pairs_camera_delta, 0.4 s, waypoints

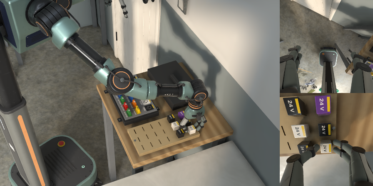R 229 154 1566, 1 70 72, 93 -27 26, 34, tips 0 -26 145, 12 25 146, -12 26 146. L -125 -452 1924, -1 70 71, 68 52 -51, 126, tips 0 75 145, 12 -74 147, -12 -74 147. Base. Camera 1243, 1 -70 -71

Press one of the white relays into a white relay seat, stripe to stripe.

R: position x=+0 y=+1 z=+1 rotation rx=+0.0 ry=+0.1 rz=+0.0 grip=-8 thumb thumb_x=+0 thumb_y=+4 thumb_z=+0 index index_x=+0 index_y=-4 index_z=+0 middle middle_x=+0 middle_y=-5 middle_z=+0 | L: position x=+0 y=+0 z=+0 | base forward=+0 left=+0 turn_left=+0.0
